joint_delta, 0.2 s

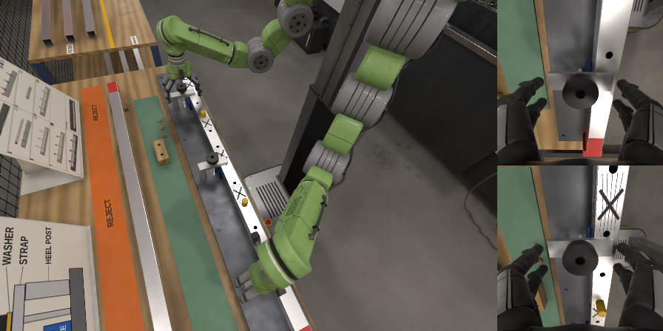R joints 17 -10 34 88 58 -146 -139, 436 -307 87, 0 0 -100, -100 0 0, 111, tips 19 -64 147, 18 64 147, -18 63 147, -18 -63 147. L joints 36 15 8 89 121 146 85, 435 455 87, 0 0 -100, -100 0 0, 111, tips 18 64 147, 18 -63 147, -18 -63 147, -18 64 147. Torso joints 842. Base. Camera 560 504 752, -29 -48 -83, -91 41 8

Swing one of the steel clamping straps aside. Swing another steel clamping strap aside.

R500503488503488515487501t500500500i500500500m500500500r500500500 L500500492502516480517501t500500500i500500500m500500500r500501500 B500500500
